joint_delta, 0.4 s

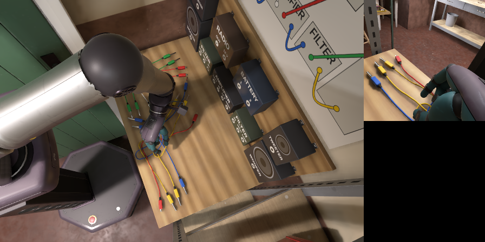R joints 2 69 17 93 129 -73 31, 430 -68 74, 13 -43 -89, -89 -44 9, 12, tips 15 28 125, 15 66 126, 6 43 74, -10 40 66, -21 39 59. Torso joints 840. Base. Camera 404 -233 892, 15 27 -95, 92 -38 4

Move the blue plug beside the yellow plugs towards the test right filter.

R530539456392551449573499t500500500i500500500m500500500r500500500l500500500 B500500500
